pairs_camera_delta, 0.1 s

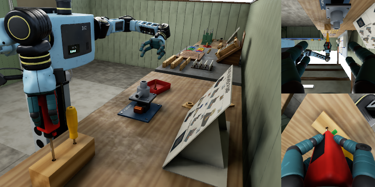R -233 59 523, -3 90 43, -35 -42 84, 16, tips 21 -15 128, 19 17 130, -19 16 130, -19 -17 130. L 51 -208 1077, -39 70 -60, 91 19 -37, 80, tips 19 48 131, 19 -48 131, -19 -48 131, -19 47 131. Base. Camera 1326, 5 -92 -39

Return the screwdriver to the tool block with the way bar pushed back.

R: position x=-1 y=+21 z=+9 rotation rx=-0.1 ry=+0.0 rz=+0.0 grip=-15 thumb thumb_x=-3 thumb_y=+28 thumb_z=-16 index index_x=+2 index_y=-43 index_z=-32 middle middle_x=+2 middle_y=-41 middle_z=-30 ring ring_x=+2 ring_y=+43 ring_z=-32 | L: position x=+0 y=+0 z=+1 rotation rx=-0.1 ry=+0.0 rz=+0.0 grip=-1 thumb thumb_x=+0 thumb_y=+0 thumb_z=+1 middle middle_x=+0 middle_y=+0 middle_z=+0 ring ring_x=+0 ring_y=+0 ring_z=+0 | base forward=+0 left=+0 turn_left=+0.0
